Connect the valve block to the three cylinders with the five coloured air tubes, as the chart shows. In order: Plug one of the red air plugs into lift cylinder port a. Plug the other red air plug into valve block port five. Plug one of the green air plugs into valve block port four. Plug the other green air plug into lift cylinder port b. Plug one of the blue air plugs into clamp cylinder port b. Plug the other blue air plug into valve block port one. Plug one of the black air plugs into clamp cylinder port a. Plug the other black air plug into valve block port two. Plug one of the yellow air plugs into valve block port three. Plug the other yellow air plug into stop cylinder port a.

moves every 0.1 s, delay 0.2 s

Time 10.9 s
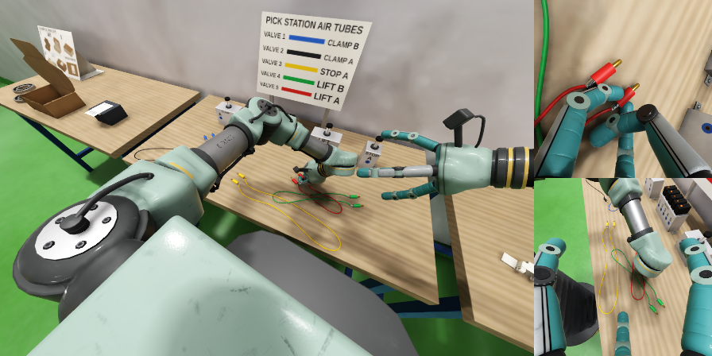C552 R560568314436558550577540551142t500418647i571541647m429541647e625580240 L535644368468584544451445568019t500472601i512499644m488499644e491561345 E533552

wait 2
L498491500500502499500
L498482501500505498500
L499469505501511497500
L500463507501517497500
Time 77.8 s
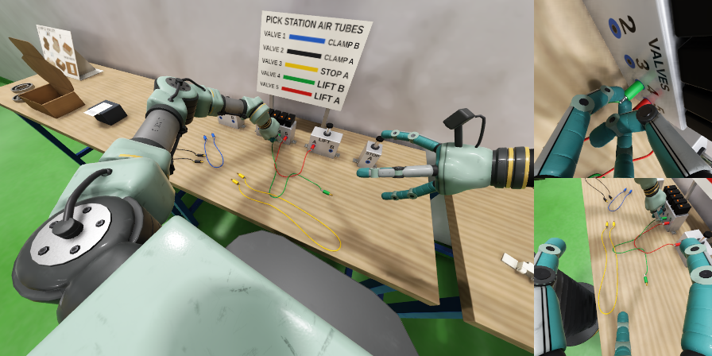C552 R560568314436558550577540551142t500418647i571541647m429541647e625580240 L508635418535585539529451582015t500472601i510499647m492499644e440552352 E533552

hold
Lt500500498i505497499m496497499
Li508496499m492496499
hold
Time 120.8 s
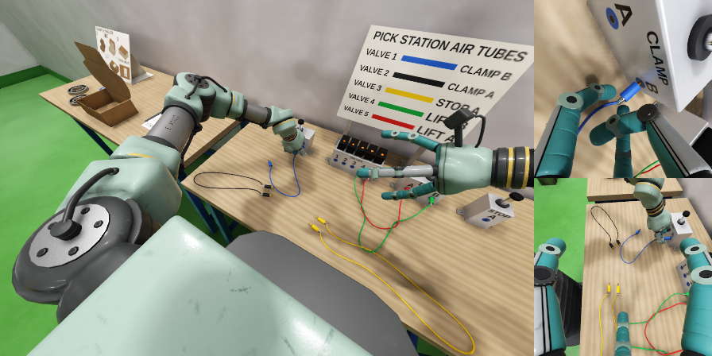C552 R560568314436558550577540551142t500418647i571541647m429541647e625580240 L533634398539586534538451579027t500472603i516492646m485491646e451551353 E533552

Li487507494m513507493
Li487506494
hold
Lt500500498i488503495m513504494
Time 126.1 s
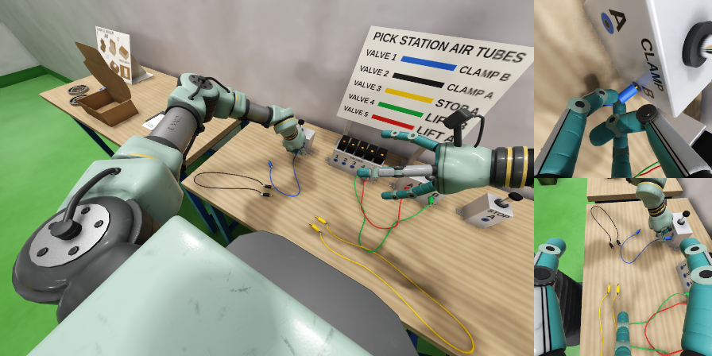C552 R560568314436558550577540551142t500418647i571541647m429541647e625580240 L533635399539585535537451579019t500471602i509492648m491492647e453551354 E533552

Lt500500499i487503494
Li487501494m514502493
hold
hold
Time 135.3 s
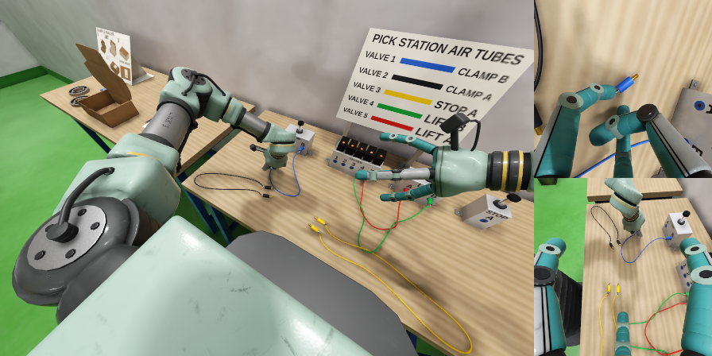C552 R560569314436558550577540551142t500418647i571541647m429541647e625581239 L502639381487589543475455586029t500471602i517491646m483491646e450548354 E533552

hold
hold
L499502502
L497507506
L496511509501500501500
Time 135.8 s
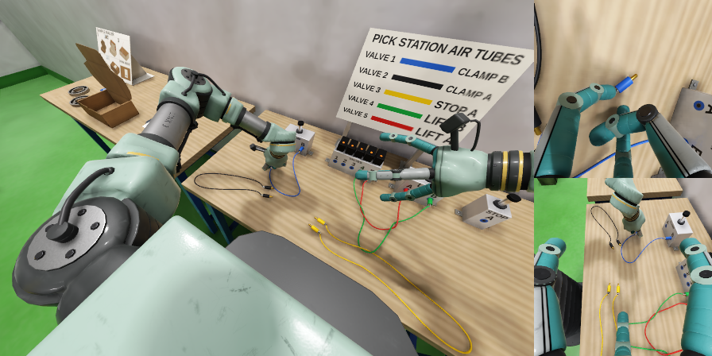C552 R560569314436558550577540551142t500418647i571541647m429541647e625581239 L502638382488589543475455586029t500471602i517491646m483491646e450548354 E533552

L496513511
L496512509
L497510507
L498508503
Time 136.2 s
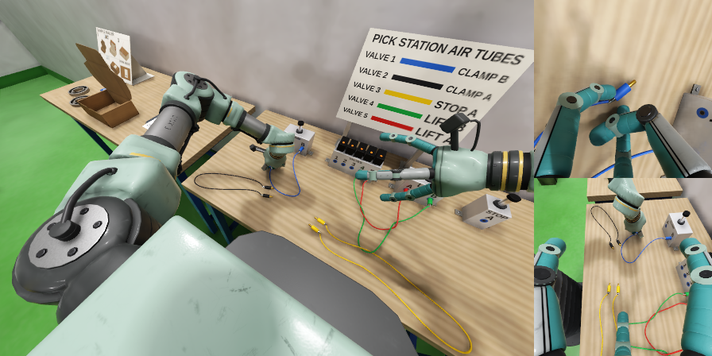C552 R560569314436558550577540551142t500418647i571541647m429541647e625581239 L501643386487589544475454585029t500471602i517491646m483491646e450551353 E533552

L499506501
Li500499501m500499501
Li500496502m500497502
Li500494503m499494503
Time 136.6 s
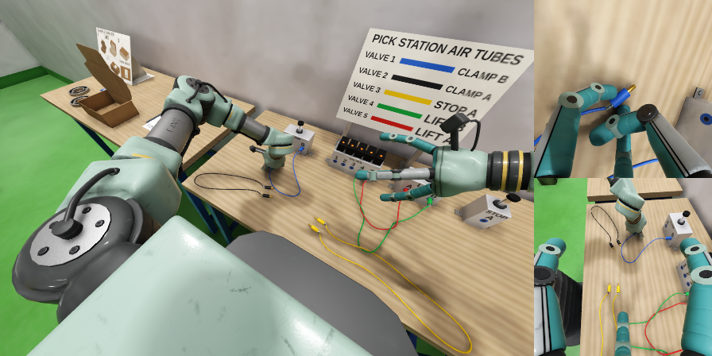C552 R560569314436558550577539551142t500418647i571541647m429541647e625581240 L501645387487589544475454585027t500471602i517493646m484493645e450553354 E533552

Li500491503m498492503
Li500489503m497490504
Li500488503m496489504
L498505499i489499500m509500500
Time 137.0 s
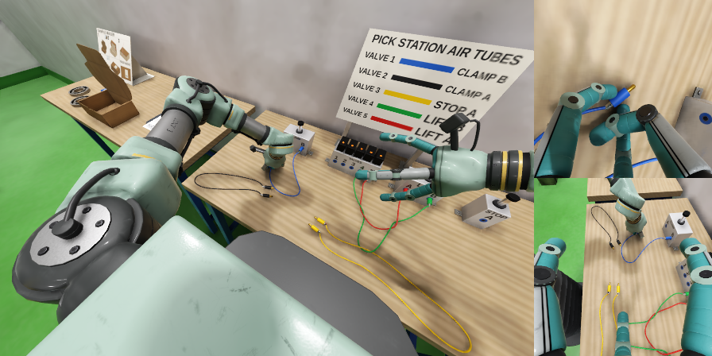C552 R560569314436558550577540551142t500418647i571541647m429541647e625581240 L501644387487589544475454585028t500471602i517491647m485491647e450553354 E533552

Li485504495m514506495
hold
Li492500497m509502496
Li493497498m508498497
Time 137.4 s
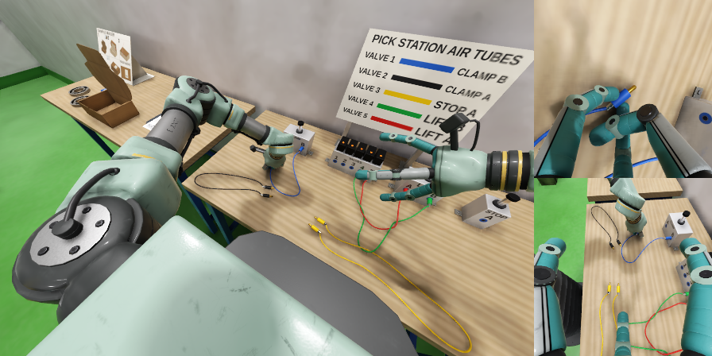C552 R560569314436558550577540551142t500418647i571541647m429541647e625581240 L501644387487589544475454585022t500471602i512494647m488494647e450553354 E533552

Li494496499m507497498
hold
Li495496500m507497499
Lt500501499
Lt500501498m506497499
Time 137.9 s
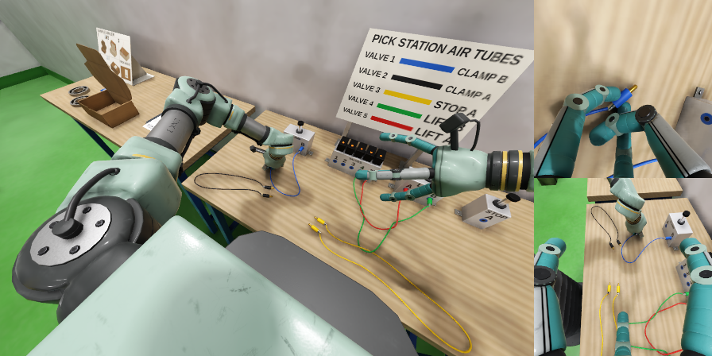C552 R560569314436558550577540551142t500418647i571541647m429541647e625581240 L501645387487589544475454585021t500472602i512494646m488495646e450553354 E533552

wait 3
Li484508490m516507490
Lt500499501
Lt500499502
Li485502493m516502493
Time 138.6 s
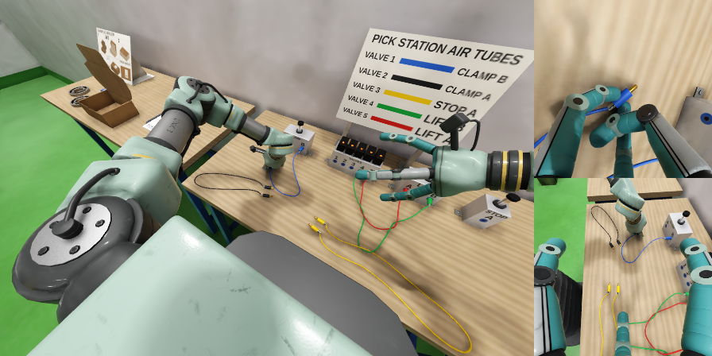C552 R560569314436558550577540551142t500418647i571541647m429541647e625581240 L501645387487589544475454585019t500472601i512498645m488498645e450553354 E533552

Lm515500494
Lt500501498i485501493
hold
hold
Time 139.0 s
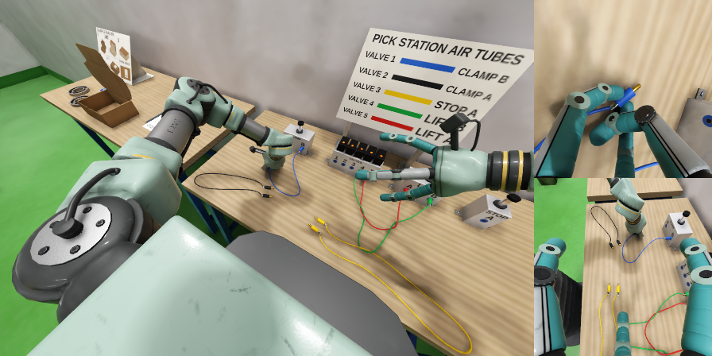C552 R560569314436558550577540551142t500418647i571541647m429541647e625581239 L500646387487589544475454585019t500472602i512499645m488499645e450553353 E533552

hold
hold
L501491498500502499500
L504481497500505498500
L515468494500510497500
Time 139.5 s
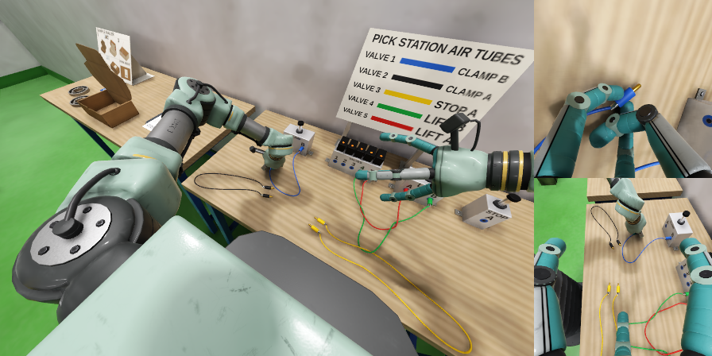C552 R560569314436558550577540551142t500418647i571541647m429541647e625581239 L500645387487589544475454585019t500472600i512499645m488499645e450553353 E533552

L527461490499515496500
L540462486499518496500
L549468483499519496500
L555477482499520497500
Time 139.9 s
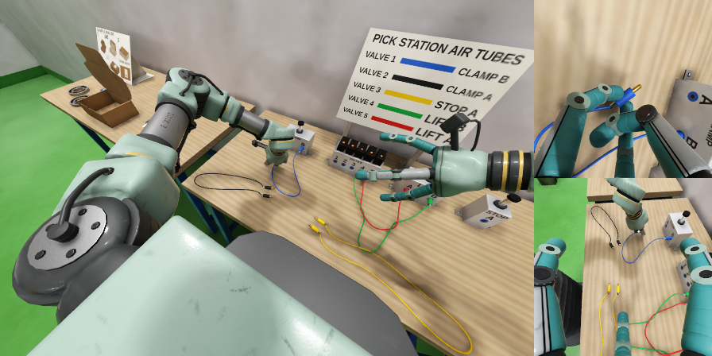C552 R560569314436558550577540551142t500418647i571541647m429541647e625581239 L508634384497590544486456589018t500473600i512499645m488499645e449547353 E533552

L554484483499519497500
L539490488499514498500
hold
L505497497500502499500
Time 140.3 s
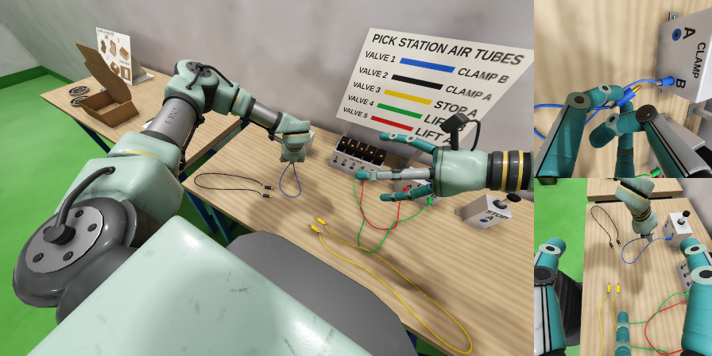C552 R560569314436558550577540551142t500418647i571541647m429541647e624581239 L526628379510590543504457590019t500472600i512499645m488499645e457544354 E533552

hold
hold
L518499494500506499500
L539498489499513498500
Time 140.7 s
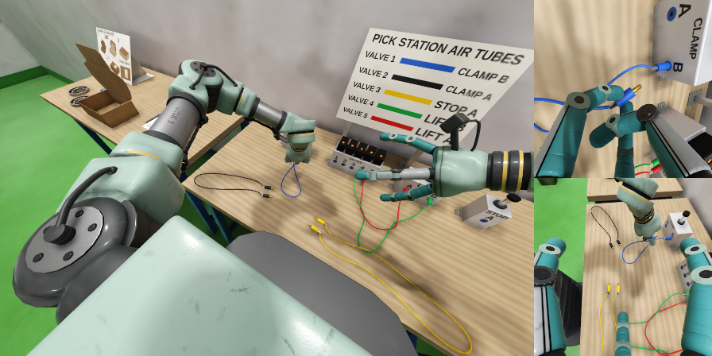C552 R560569314436558550577540551142t500418647i571541647m429541647e625581239 L528628379511590542506457590019t500473600i512499645m488499645e457544354 E533552

L556500485498518497500
L560502486498520497500
L559507488498520497500
L557510491498521496500
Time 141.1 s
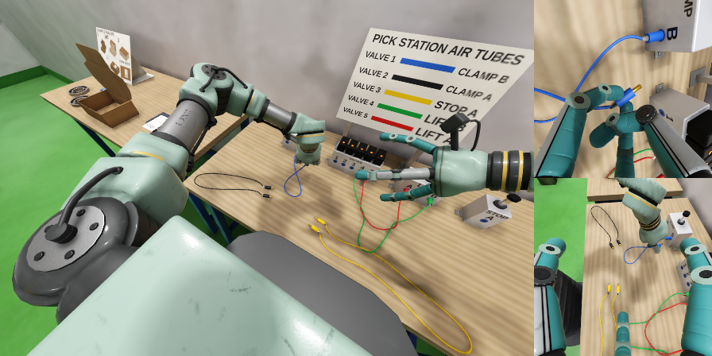C552 R560569314436558550577540551142t500418647i571541647m429541647e625581239 L543628375520590538520458589019t500472600i512499645m488499645e466547353 E533552

L548514496498518496500
L537515500498515496500
L523514503498510497500
L513510504498507498500
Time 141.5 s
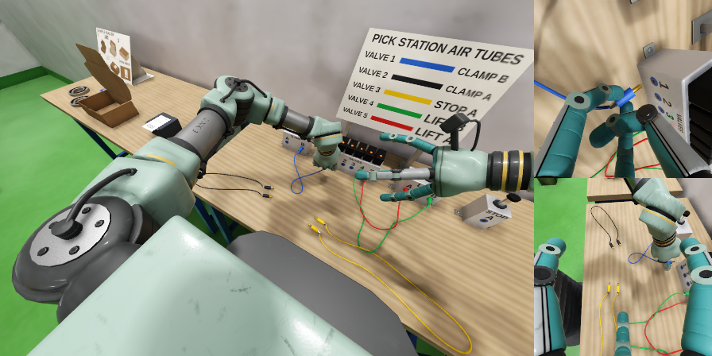C552 R560569314436558550577540551142t500418647i571541647m429541647e624581239 L560632374530590531536459584019t500472600i512499645m488499645e475551351 E533552

L505505503
L501501501500502499500
L499499500
hold
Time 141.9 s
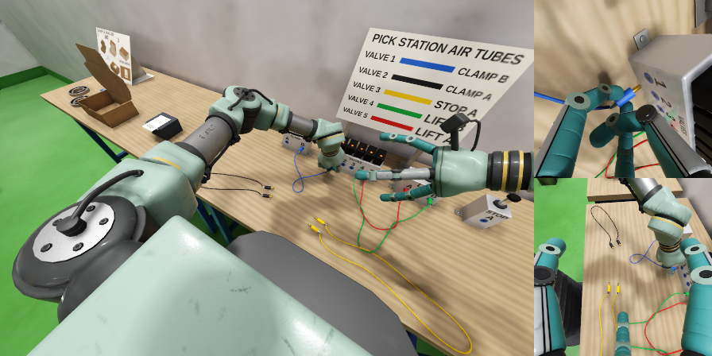C552 R560569314436558550577540551142t500418647i571541647m429541647e624581239 L565636375534590526542460582018t500473600i512499645m488499645e479556350 E533552

hold
hold
L500499502499499500500
L502499504498498501500
L503498505498497501500
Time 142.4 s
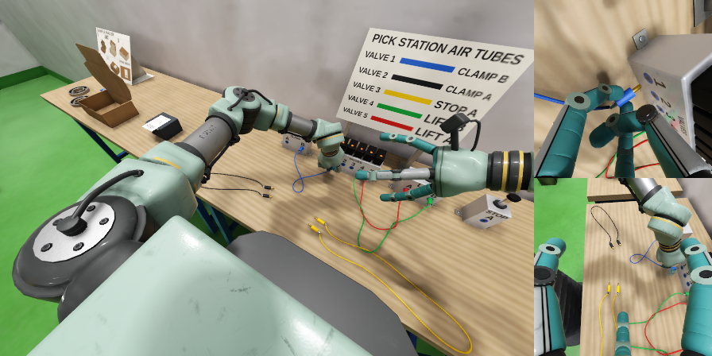C552 R560569314436558550577540551142t500418647i571541647m429541647e624581239 L565636375535590527542460581019t500472600i512499645m488499645e479557350 E533552

L503498504498497501500
L502498504499498501500
L502498504
L502499504
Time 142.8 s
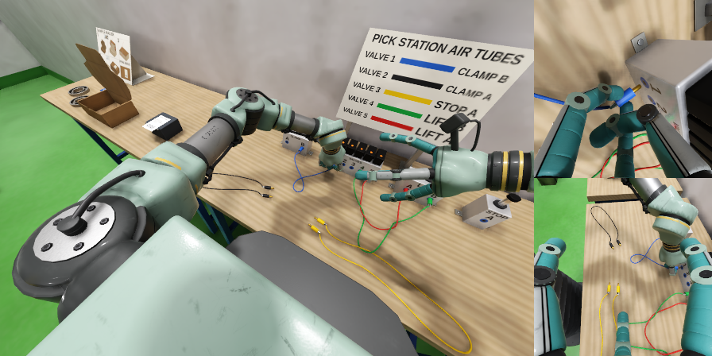C552 R560569314436558550577540551142t500418647i571541647m429541647e624581239 L566636377533591525540462584018t500473600i512499645m488499645e482557349 E533552

L502498504
L501498503
hold
hold
